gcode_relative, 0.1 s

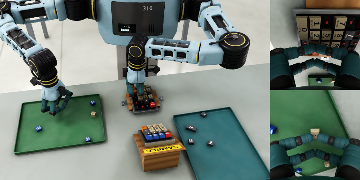R 372 -287 23, 3 7 -100, -92 40 0, 5, tips 19 -10 109, 19 11 109, -19 6 106, -19 -6 106. L 279 -15 22, 1 -7 -100, 98 18 0, 0, tips 19 5 106, 19 -6 106, -19 -6 109, -19 5 109. Base. Camera 1044 -3 781, -72 -1 -70, -1 100 0

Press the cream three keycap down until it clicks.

T1 G91 G1 X-3.5 Y15.7 Z5.8 A0.0 B0.0 C-8.4 S0.0
T1 M100 (thumb) 0.0 -1.2 0.8
T1 M100 (index) 0.0 1.0 0.1
T1 M100 (ring) 0.0 -1.0 1.0
T2 G91 G1 X0.0 Y-0.1 Z5.0 A0.0 B0.0 C0.2 S0.0
T2 M100 (middle) 0.0 1.0 -1.4
T2 M100 (ring) 0.0 -0.8 -1.4
